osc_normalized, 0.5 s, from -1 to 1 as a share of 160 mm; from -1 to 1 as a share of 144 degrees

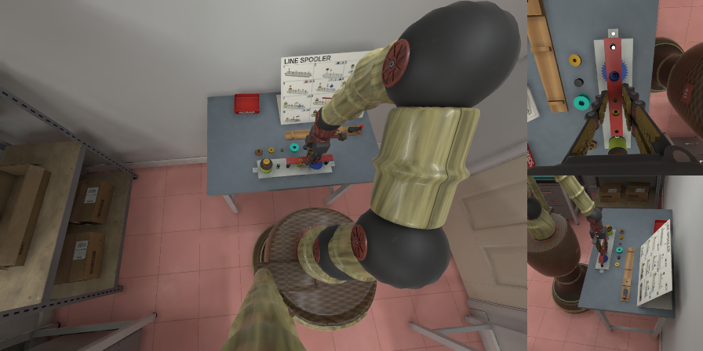R 417 -29 89, 0 0 -100, -100 -5 0, 27. Camera 32 189 900, 36 -2 -93, -4 -100 0

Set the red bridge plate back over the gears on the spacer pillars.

[-0.001, -0.001, -0.039, 0.000, 0.000, 0.000, 0.71]
